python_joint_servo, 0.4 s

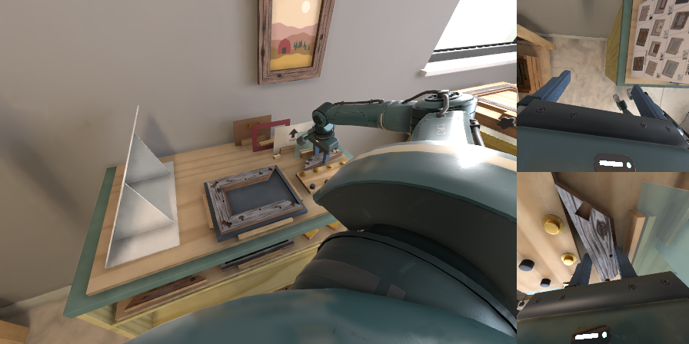R joints 70 87 -93 74 78 -65 -83, 353 -681 41, 0 -28 -96, 97 -23 7, 42. L joints 112 35 -79 59 97 -99 -6, 596 253 416, 29 -19 -94, -56 -83 -1, 110. Torso joints 448. Base. Head -45 42. Camera 88 -59 522, 52 -53 -67, -71 -71 0
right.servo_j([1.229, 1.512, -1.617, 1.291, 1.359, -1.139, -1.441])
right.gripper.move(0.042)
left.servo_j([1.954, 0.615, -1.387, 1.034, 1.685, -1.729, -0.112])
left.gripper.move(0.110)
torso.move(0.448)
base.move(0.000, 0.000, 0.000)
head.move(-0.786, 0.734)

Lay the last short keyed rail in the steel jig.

right.servo_j([1.273, 1.577, -1.559, 1.407, 1.328, -1.228, -1.487])
right.gripper.move(0.032)
head.move(-0.784, 0.734)
